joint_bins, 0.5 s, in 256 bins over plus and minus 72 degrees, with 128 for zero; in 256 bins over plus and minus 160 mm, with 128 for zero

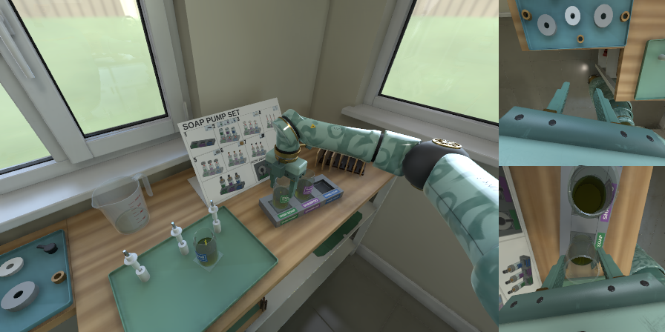R joints 85 49 -80 84 -134 107 66, 556 -322 107, 0 0 -100, -91 -41 0, 56. L joints 83 81 -62 118 139 -128 82, 401 403 227, 0 1 -100, -1 -100 -1, 46. Torso joints 282. Base. Head -24 37. Camera 168 -35 551, 73 -33 -60, -41 -91 0

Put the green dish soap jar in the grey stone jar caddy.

126 127 128 127 128 126 128 106 128 128 128 128 128 128 128 106 128 128 128 128 128 128
